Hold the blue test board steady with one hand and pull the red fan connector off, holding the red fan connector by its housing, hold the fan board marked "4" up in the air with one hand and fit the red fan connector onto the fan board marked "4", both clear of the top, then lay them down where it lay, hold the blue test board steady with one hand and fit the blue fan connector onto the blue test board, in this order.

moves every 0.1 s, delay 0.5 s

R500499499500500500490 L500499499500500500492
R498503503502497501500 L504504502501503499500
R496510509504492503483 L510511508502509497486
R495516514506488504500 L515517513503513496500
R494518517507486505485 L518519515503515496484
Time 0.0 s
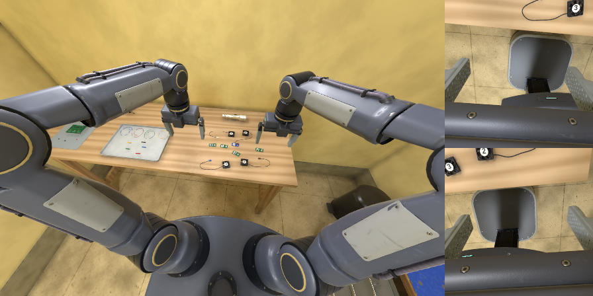C553 R547612336500600500599500487110e575535265 L465607341500600500599500487110e429534274

R493518517508485506500 L519520515504516495500
R492519518508485506492 L520521516504517495493
R492519518508484506500 L520522516504517495500
R492520519508484506493 L520522517505517494494
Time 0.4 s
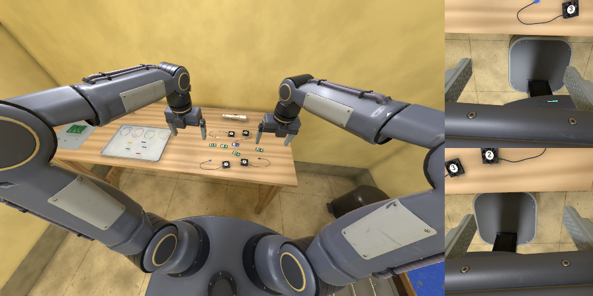C553 R546614339497600504600503495094e575535266 L468610344503600501598498479099e429534275

R492519518508484506500 L520521517505517494500
R492519518508485506492 L520521516504517495494
R492519518508485506500 L521521516504517495500
R492519518509484506493 L520522517504517495494
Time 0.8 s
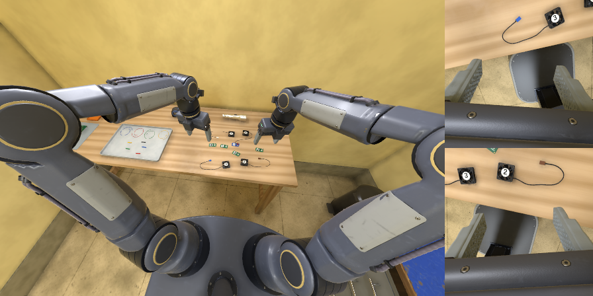C553 R543623347487598513598510517077e576537270 L476619351510599505590493456083e432535283

R492519517509484506500 L520522517504517494500
R492519517508485506492 L520521516504517494493
R491518517508485506500 L520520515505516495500
R492518517508484506492 L519521515505516495494
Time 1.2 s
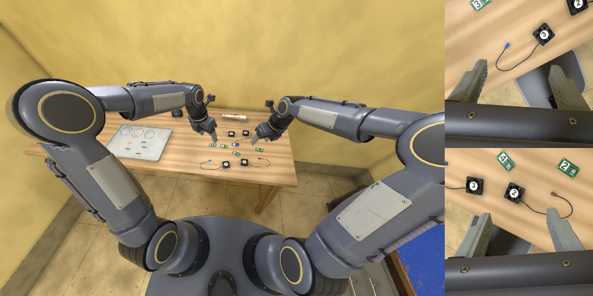C553 R540631355475595519590515541062e579540277 L485629358519598507575490435071e435538292

R492518516508484506500 L519521515504517495500
R492519517508485506493 L520521516504517494494
R492519517508485506500 L520521516504517494500
R492518516508485505492 L519521515504517495494
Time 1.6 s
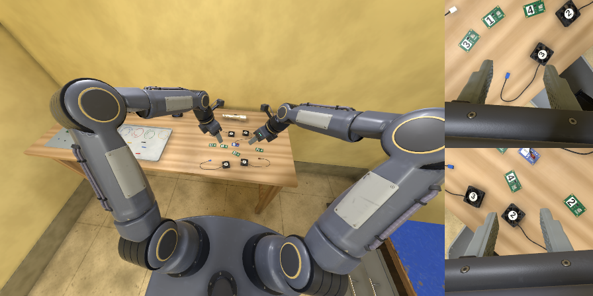C553 R536640363462590522577517562047e584547285 L493638366529596506555489418058e436545303

R492518516508484506500 L520521515504517495500
R492519516508484506492 L520521515504517495493
R492519516508484506500 L519521515504516495500
R491517515508485505500 L518520514504516495500
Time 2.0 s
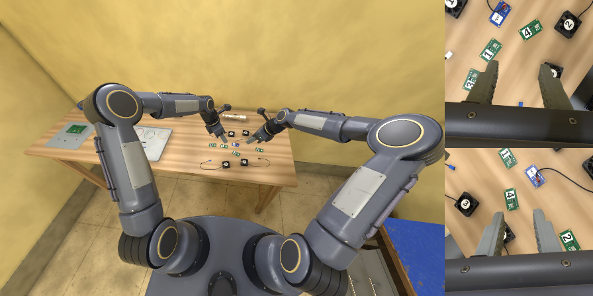C553 R533648370450584522559514579032e591558294 L501647372537593503533490406046e437554315

R493516514508486505500 L517519513504515495500
R493516513507487505500 L516518512504514495500
R495511508505491504500 L511512508503510496500
R497505503 L505505503
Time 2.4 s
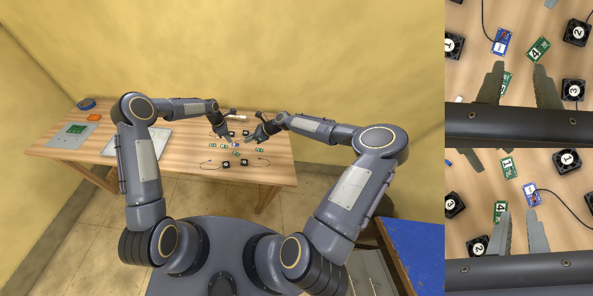C553 R529656377438577518537509592016e597574303 L510657379544590498507494400033e439566325

hold
hold
hold
R500499499
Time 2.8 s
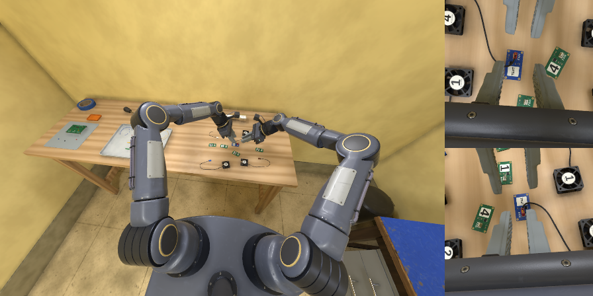C553 R526663383430570512518501598016e598589310 L517665385549587492486499401033e442580333

hold
R499498498 L500498499
hold
R500498499
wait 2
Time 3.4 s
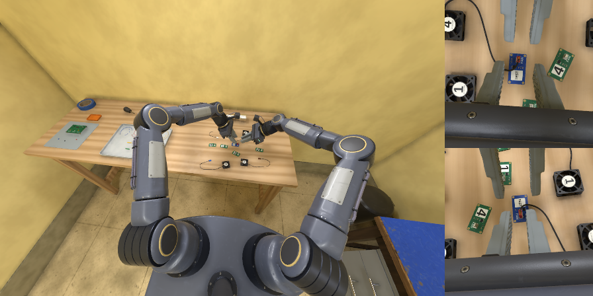C553 R526664384429569512516500599016e598592311 L518665385550587492484500401033e443582334

R499506500 L499507499
R498514500500499500500 L498515500
R497517500 L498519500499499500500
R496515501 L500517500
R495512501 L501513499
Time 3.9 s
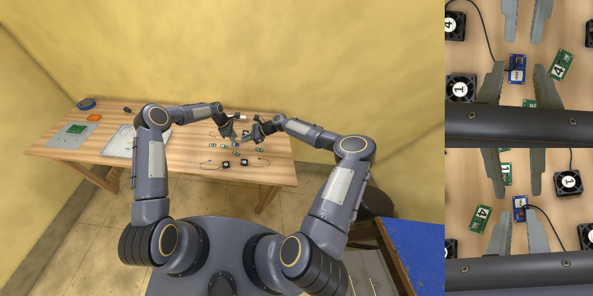C553 R526663384429569512516500599016e598592311 L518665385550587492484500401033e443582334

R495510500500499499500 L502510498
R494508500 L503507498
R494506500 L504505498
hold
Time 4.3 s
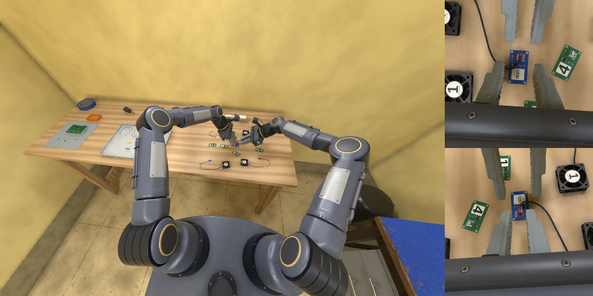C553 R525669384429569511515500599016e597595312 L517671385550586492485499401033e443585335

hold
hold
L501500499500500500467
hold
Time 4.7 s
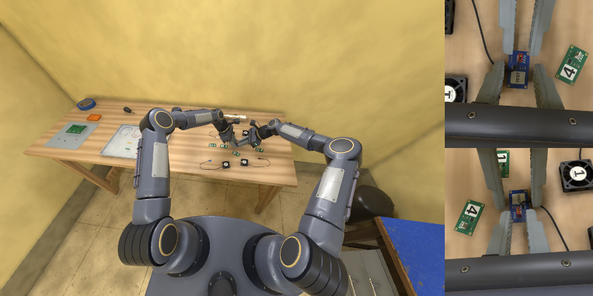C553 R523673385429570510515500599016e596599314 L518676385550586492485499401033e444588337

hold
hold
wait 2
L500501498
L500502498
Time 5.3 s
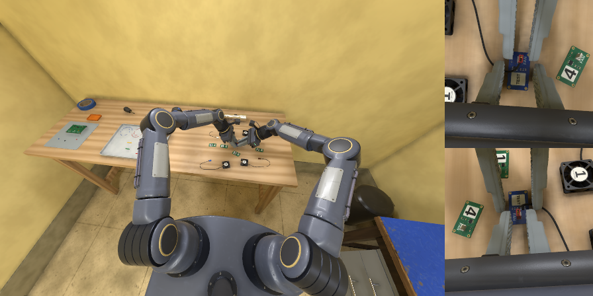C553 R523674385429570510515500599016e595599314 L519676385549587492485500401030e444588337

L500503498
L500504498
L500505498
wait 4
R500500499
hold
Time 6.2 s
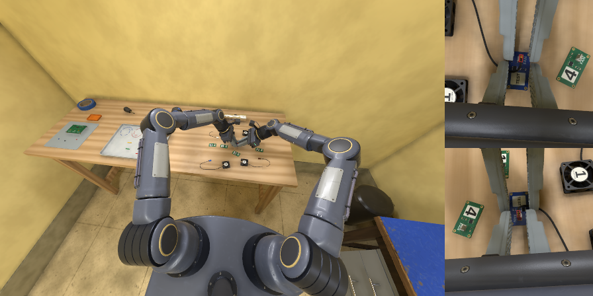C553 R523674385429570510515500599016e595599315 L519676386550586492485500401024e444589337

hold
hold
R500499500
R501499500
hold
hold
R500499499500500500484
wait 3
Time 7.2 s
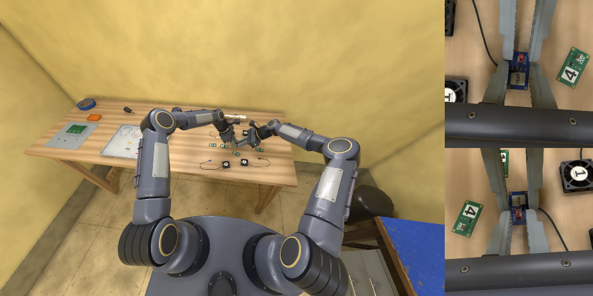C553 R523674385429570510515500599016e595599315 L519676386550586492485500401024e444589337

hold
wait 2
R500498499
R500496499
R500495499
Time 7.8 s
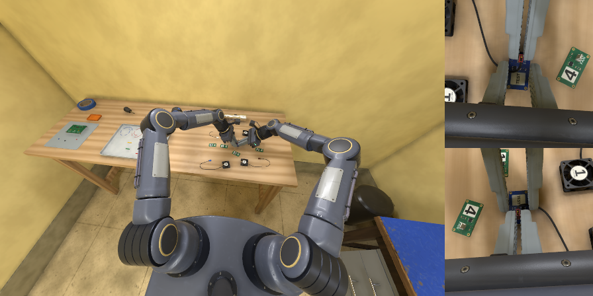C553 R523674385429570510515500599004e595599315 L519676386550586492485500401024e444589337

R500493499
R500492499
R500492499
R500493499
R500493500
R500494500
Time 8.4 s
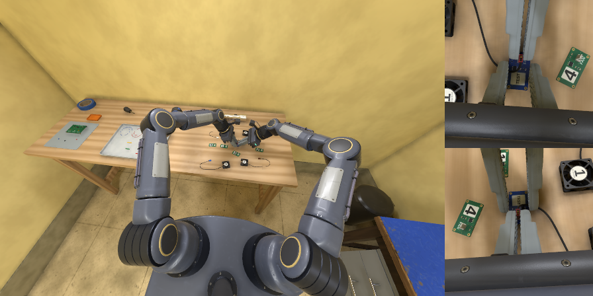C553 R523674385430570510515500599004e595599314 L519676385550586492485500401024e444589337

hold
hold
hold
L500505499500500501510
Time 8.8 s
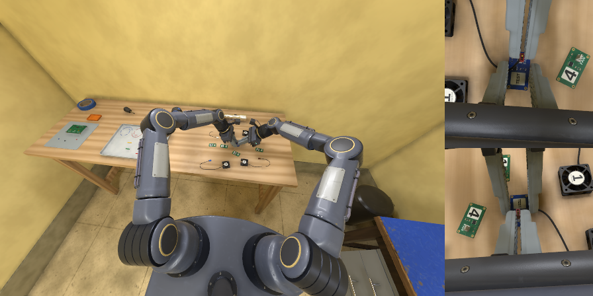C553 R523671385429570510515500599004e595597314 L519676386550586492485500401024e444589337

L500505499500500501508
hold
hold
R502495497500501500500 L498501496500501501500
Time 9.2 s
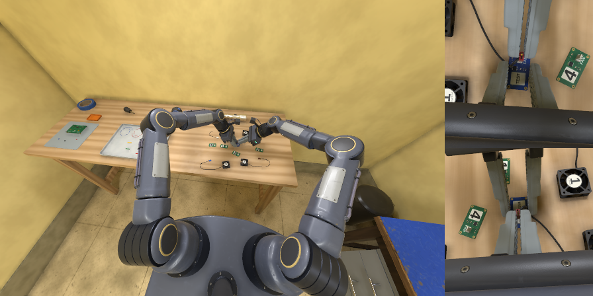C553 R523669385429570510515500599004e595596314 L519676386550586492485500401024e444589337

R507488494500502499500 L497493495500502502500
R511483488500504497500 L496486493501503504500
R512482482499506496500 L497482491503505507500
R511484477498509494500 L498487487504508510500
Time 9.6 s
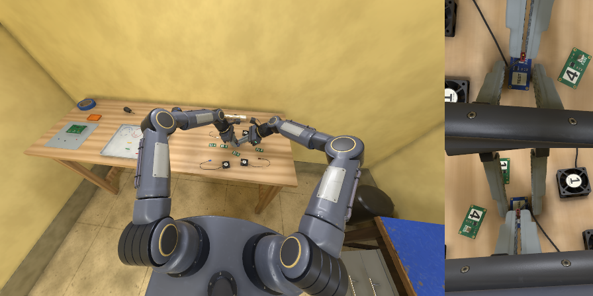C553 R523669385429570510515500599004e595596314 L519676386550586493485500401032e445589337

R511486472498511492500 L500493485505510512500
R510487468498513490500 L501497482505511514500
R510488467498514490500 L501498482505511515500
R509489468498513491500 L501498482505511515500
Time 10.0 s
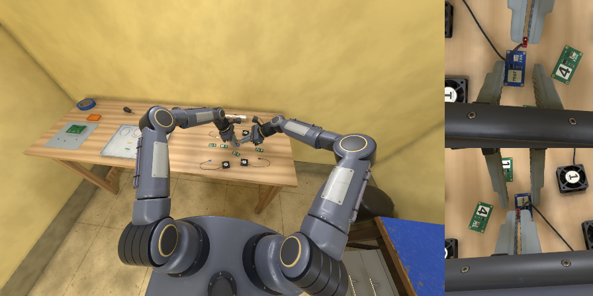C553 R526665381432572513519500598004e598591310 L518672384546589492482500402032e445586336

R509489470497512491500 L501498482506512515500
R506492478498509494500 L500498483506511514500
R502496489499504497500 L500498485505510513500
L500498489503507510500
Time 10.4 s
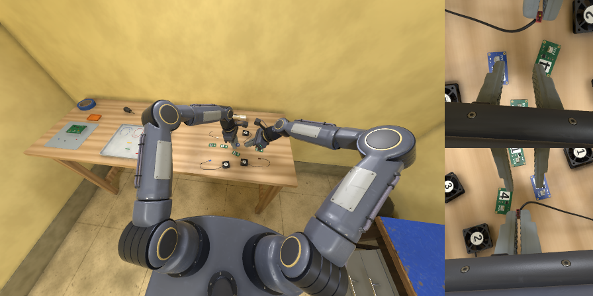C553 R531659370444580522536499593004e599573301 L518670378528596493467502405032e452577333

hold
hold
R499499499
hold
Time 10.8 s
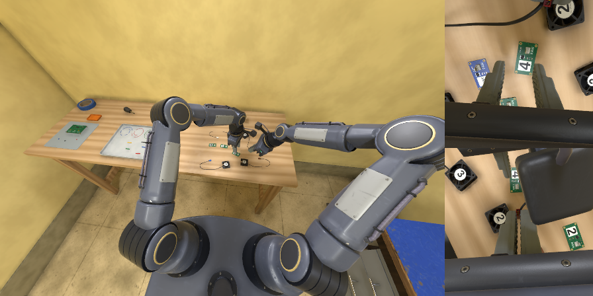C553 R534655360456585528550497587004e592557291 L519669371506600498452501412032e462571329

R500499499
hold
L500500498
hold
